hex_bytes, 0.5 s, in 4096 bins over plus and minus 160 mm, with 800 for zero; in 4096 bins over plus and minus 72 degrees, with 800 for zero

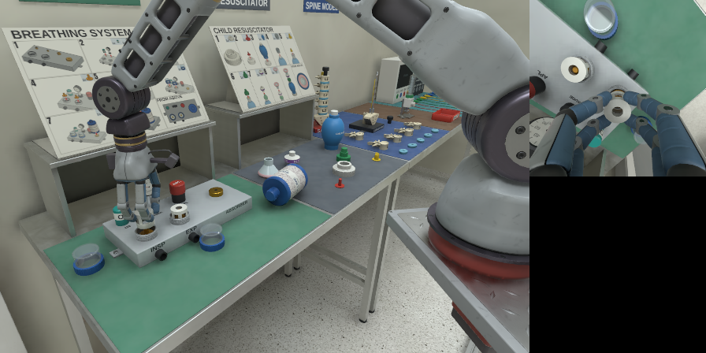R -264 370 617, 0 100 1, -4 1 -100, 15, tips 19 -15 146, 18 16 146, -18 16 147, -18 -17 146. Base. Camera 472, 0 42 91, 100 0 0

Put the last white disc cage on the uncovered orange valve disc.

7F38098977EE7F7800FF3800800800800800800800800800800800800800800800
